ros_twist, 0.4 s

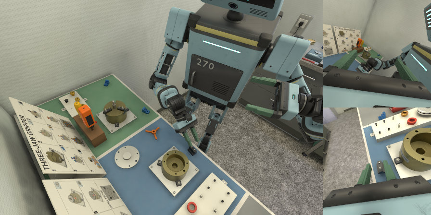R 388 69 72, 29 71 -64, 93 -37 0, 34. L 340 187 418, 16 -98 -7, -96 -17 23, 110. Base. Camera 854 134 771, -60 -33 -73, -53 84 5

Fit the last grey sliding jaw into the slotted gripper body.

right_twist: {linear: {x: 0.021, y: 0.023, z: -0.073}, angular: {x: 0.00, y: 0.00, z: 0.00}}
right_gripper: {position: 0.034}
left_twist: {linear: {x: 0.000, y: 0.000, z: 0.000}, angular: {x: 0.00, y: 0.00, z: 0.00}}
left_gripper: {position: 0.110}
cmd_vel: {linear: {x: 0.000, y: 0.000}, angular: {z: 0.000}}
